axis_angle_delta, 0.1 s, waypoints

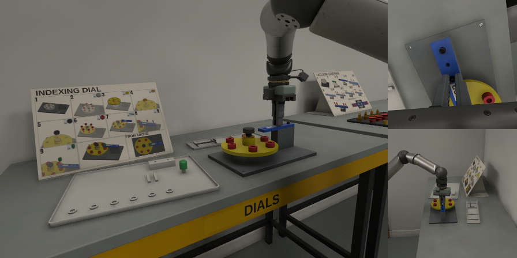R 22 -510 109, 0 0 -100, 21 98 0, 9. Camera 587 10 260, -42 -88 -22, -89 44 -6

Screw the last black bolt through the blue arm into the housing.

position: 0.0 0.0 -0.1; rotation: 0.00 0.00 -1.00 39.0; gripper: 0.0
